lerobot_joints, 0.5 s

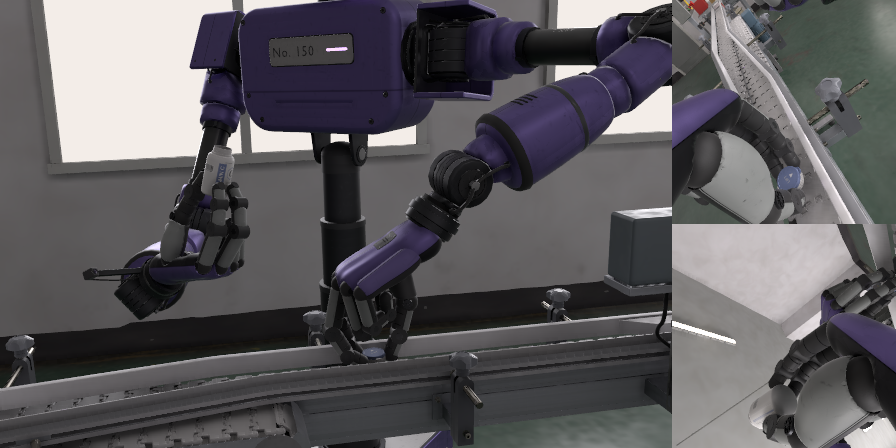R joints 26 -1 -36 69 142 -66 59, 660 158 1181, -16 30 94, 11 95 -29, 37, tips 24 50 218, 43 113 219, 10 114 220, -18 75 98, -39 74 89. L joints 97 77 -124 115 85 -29 -10, 606 469 909, -2 1 -100, -70 71 2, 29, tips 27 -53 217, 42 -108 219, 11 -108 219, -18 -75 98, -39 -74 89. Torso joints 584. Camera 1556 1073 1391, -79 -57 -22, -57 82 -3
{"right_j1.pos": 25.9, "right_j2.pos": -1.1, "right_j3.pos": -35.9, "right_j4.pos": 69.0, "right_j5.pos": 142.3, "right_j6.pos": -66.4, "right_j7.pos": 58.5, "right_grip.pos": 22, "right_thumb_x.pos": 24.5, "right_thumb_y.pos": 50.3, "right_thumb_z.pos": 217.6, "right_index_x.pos": 43.1, "right_index_y.pos": 113.1, "right_index_z.pos": 219.2, "right_middle_x.pos": 9.6, "right_middle_y.pos": 114.5, "right_middle_z.pos": 219.8, "right_ring_x.pos": -17.8, "right_ring_y.pos": 75.4, "right_ring_z.pos": 97.7, "right_little_x.pos": -38.8, "right_little_y.pos": 73.7, "right_little_z.pos": 88.6, "left_j1.pos": 97.5, "left_j2.pos": 77.0, "left_j3.pos": -123.6, "left_j4.pos": 115.3, "left_j5.pos": 85.4, "left_j6.pos": -28.7, "left_j7.pos": -9.7, "left_grip.pos": 17, "left_thumb_x.pos": 26.8, "left_thumb_y.pos": -52.8, "left_thumb_z.pos": 217.4, "left_index_x.pos": 42.4, "left_index_y.pos": -107.7, "left_index_z.pos": 219.3, "left_middle_x.pos": 11.0, "left_middle_y.pos": -108.2, "left_middle_z.pos": 219.2, "left_ring_x.pos": -17.9, "left_ring_y.pos": -74.9, "left_ring_z.pos": 97.5, "left_little_x.pos": -39.1, "left_little_y.pos": -73.7, "left_little_z.pos": 88.9, "t1.pos": 584.0}

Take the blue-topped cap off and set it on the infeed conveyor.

{"right_j1.pos": 25.9, "right_j2.pos": -1.2, "right_j3.pos": -35.9, "right_j4.pos": 68.8, "right_j5.pos": 142.3, "right_j6.pos": -66.7, "right_j7.pos": 58.4, "right_grip.pos": 13, "right_thumb_x.pos": 30.2, "right_thumb_y.pos": 97.4, "right_thumb_z.pos": 200.8, "right_index_x.pos": 38.7, "right_index_y.pos": 90.2, "right_index_z.pos": 211.7, "right_middle_x.pos": 9.4, "right_middle_y.pos": 90.4, "right_middle_z.pos": 210.2, "right_ring_x.pos": -18.3, "right_ring_y.pos": 76.0, "right_ring_z.pos": 97.4, "right_little_x.pos": -37.9, "right_little_y.pos": 73.7, "right_little_z.pos": 88.6, "left_j1.pos": 93.4, "left_j2.pos": 76.9, "left_j3.pos": -121.3, "left_j4.pos": 114.9, "left_j5.pos": 82.6, "left_j6.pos": -26.8, "left_j7.pos": -8.2, "left_grip.pos": 9, "left_thumb_x.pos": 28.9, "left_thumb_y.pos": -73.6, "left_thumb_z.pos": 211.5, "left_index_x.pos": 40.4, "left_index_y.pos": -97.3, "left_index_z.pos": 216.3, "left_middle_x.pos": 10.6, "left_middle_y.pos": -98.7, "left_middle_z.pos": 215.7, "left_ring_x.pos": -17.5, "left_ring_y.pos": -75.1, "left_ring_z.pos": 97.5, "left_little_x.pos": -38.3, "left_little_y.pos": -73.6, "left_little_z.pos": 88.9, "t1.pos": 584.4}
